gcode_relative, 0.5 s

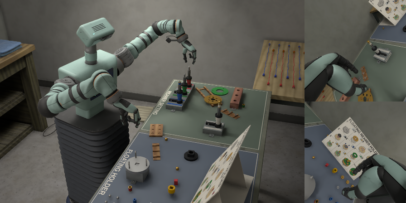R 579 -347 1215, 0 0 -100, 97 24 0, 26, tips 13 13 105, 13 65 105, 5 37 63. L 457 332 1207, 0 0 -100, -100 0 0, 19, tips 13 -17 105, 13 -62 105, 5 -36 62. Base. Camera 1322 -1219 1952, -51 71 -49, 82 57 -3

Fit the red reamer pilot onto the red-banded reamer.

T1 G91 G1 X0.3 Y-12.5 Z-114.0 A0.0 B0.0 C10.7 S20.0
T1 M100 (thumb) -0.9 3.4 0.0
T1 M100 (index) -0.2 -1.9 0.0
T2 G91 G1 X0.0 Y0.0 Z0.0 A0.0 B0.0 C0.0 S19.0
